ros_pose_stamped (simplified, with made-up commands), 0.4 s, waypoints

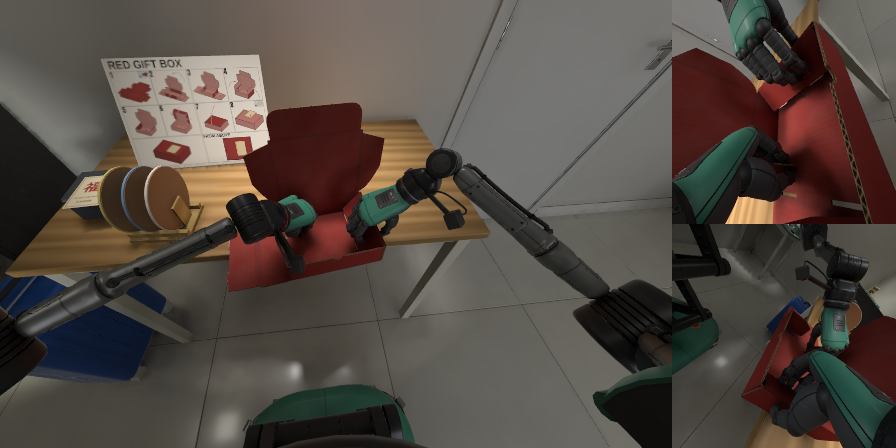R 467 -141 805, 10 1 -100, -7 100 0, 32, tips 15 25 124, 21 70 125, 4 74 125, -12 70 121, -27 72 109. L 519 31 779, 31 18 -93, -59 81 -4, 0, tips 16 -39 124, 22 -50 124, 5 -51 125, -13 -52 120, -26 -51 108. Base. Camera 156 -11 1245, 63 -9 -77, -12 -99 2
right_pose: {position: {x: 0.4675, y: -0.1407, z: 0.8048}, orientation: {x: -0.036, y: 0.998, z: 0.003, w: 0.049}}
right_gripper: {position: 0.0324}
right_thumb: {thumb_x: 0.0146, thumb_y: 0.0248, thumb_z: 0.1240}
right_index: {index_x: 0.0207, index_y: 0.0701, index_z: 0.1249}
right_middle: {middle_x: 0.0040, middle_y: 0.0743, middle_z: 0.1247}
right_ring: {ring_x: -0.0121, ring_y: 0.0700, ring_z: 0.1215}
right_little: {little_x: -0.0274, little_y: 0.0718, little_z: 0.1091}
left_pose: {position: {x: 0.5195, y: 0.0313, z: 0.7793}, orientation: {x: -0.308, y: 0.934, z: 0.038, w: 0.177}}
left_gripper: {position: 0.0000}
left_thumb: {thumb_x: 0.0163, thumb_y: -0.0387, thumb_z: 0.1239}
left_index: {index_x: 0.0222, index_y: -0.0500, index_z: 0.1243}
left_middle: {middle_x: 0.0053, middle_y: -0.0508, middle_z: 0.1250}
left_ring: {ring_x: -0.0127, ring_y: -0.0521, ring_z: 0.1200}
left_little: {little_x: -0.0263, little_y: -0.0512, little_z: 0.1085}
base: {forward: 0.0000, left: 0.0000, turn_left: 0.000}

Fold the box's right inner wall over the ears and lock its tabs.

right_pose: {position: {x: 0.4675, y: -0.1407, z: 0.7848}, orientation: {x: -0.040, y: 0.994, z: -0.096, w: 0.031}}
right_gripper: {position: 0.0132}
right_thumb: {thumb_x: 0.0166, thumb_y: 0.0403, thumb_z: 0.1205}
right_index: {index_x: 0.0207, index_y: 0.0649, index_z: 0.1239}
right_middle: {middle_x: 0.0040, middle_y: 0.0719, middle_z: 0.1247}
right_ring: {ring_x: -0.0121, ring_y: 0.0688, ring_z: 0.1215}
right_little: {little_x: -0.0274, little_y: 0.0706, little_z: 0.1091}
left_pose: {position: {x: 0.5176, y: 0.0337, z: 0.7687}, orientation: {x: -0.308, y: 0.936, z: 0.043, w: 0.166}}
left_thumb: {thumb_x: 0.0217, thumb_y: -0.0751, thumb_z: 0.1047}
left_index: {index_x: 0.0187, index_y: -0.0331, index_z: 0.1154}
left_middle: {middle_x: 0.0051, middle_y: -0.0416, middle_z: 0.1201}
left_ring: {ring_x: -0.0121, ring_y: -0.0499, ring_z: 0.1192}
left_little: {little_x: -0.0253, little_y: -0.0472, little_z: 0.1065}
base: {forward: -0.0001, left: 0.0003, turn_left: 0.000}
